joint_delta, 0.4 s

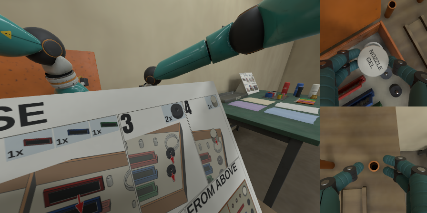R joints 84 51 -91 67 73 -42 136, 687 -275 71, 54 0 -84, -1 -100 -1, 33, tips 0 -26 145, 12 24 147, -12 24 147. L joints 96 23 -86 59 -91 57 -66, 614 -46 117, 30 -23 -93, -56 -83 2, 44, tips 0 31 145, 12 -30 146, -12 -31 147. Torso joints 485. Base. Head -34 18. Camera 185 -53 286, 78 -54 -31, -56 -83 0

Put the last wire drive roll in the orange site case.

R481481500476486516504499t500500500i500501500m500501500 L475456496430496478468485t500483495i500512497m500513497 B500500500
